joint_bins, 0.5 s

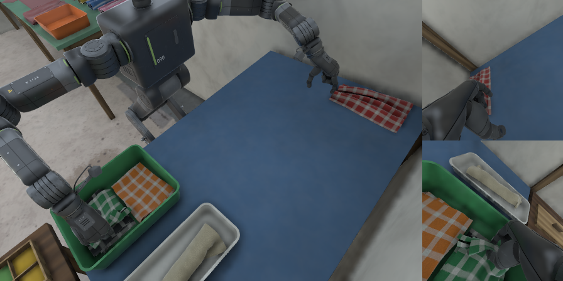R joints 85 101 -97 102 87 -51 5, 331 -552 56, -24 2 -97, 97 -5 -24, 0, tips 15 38 123, 16 56 124, 6 45 64, -10 42 57, -22 41 52. L joints 71 55 -67 97 50 -72 52, 567 312 108, 0 0 -100, -98 -17 0, 47, tips 15 -4 124, 15 -89 126, 6 -44 74, -10 -40 66, -21 -39 60. Torso joints 271. Base. Camera 778 -454 740, -48 39 -79, 74 66 -12

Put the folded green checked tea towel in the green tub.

126 122 126 122 128 132 129 0 128 128 128 128 128 128 128 128 128 128 128 128 128 128 128 128 128 128 128 128 128 128 126 128 128 128 128 128 128 128 128 128 128 128 128 128 128 128 128 128 128 128
